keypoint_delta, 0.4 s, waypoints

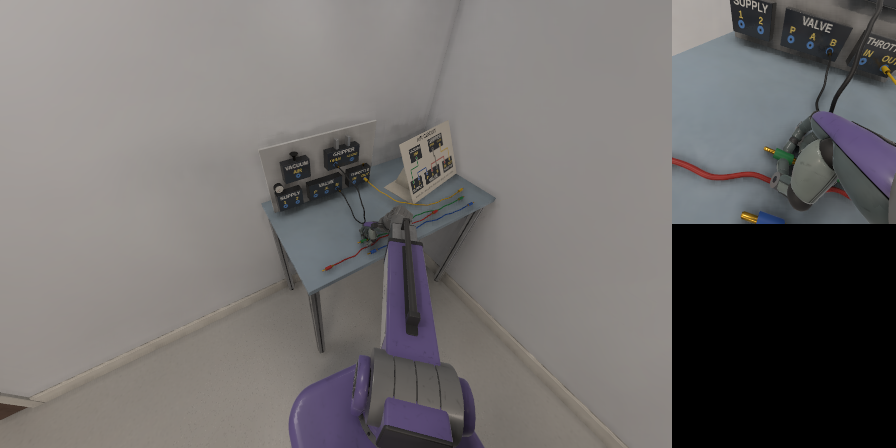R 119 780 641, -29 91 -29, -38 16 91, 0, tips 18 36 104, 19 58 102, 6 32 77, -8 29 70, -17 30 60. Base. Camera 775, 0 72 70, 100 0 0

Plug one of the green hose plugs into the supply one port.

R475469490488500509486499518t501508495i502493496m500500495r500499494l501501498 B500500500
